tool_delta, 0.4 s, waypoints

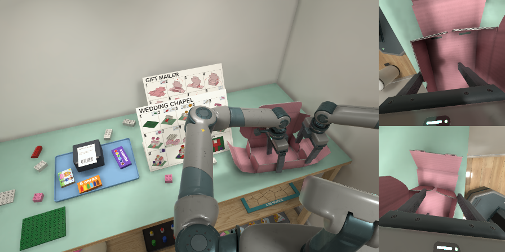R 509 919 775, -2 99 12, 14 12 -98, 101. L 380 961 751, 13 99 -5, -15 7 99, 104. Base. Camera 987, -1 70 72, 100 1 0

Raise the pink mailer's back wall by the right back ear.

R501501511496500501499 L507496404502496465500 B500500500
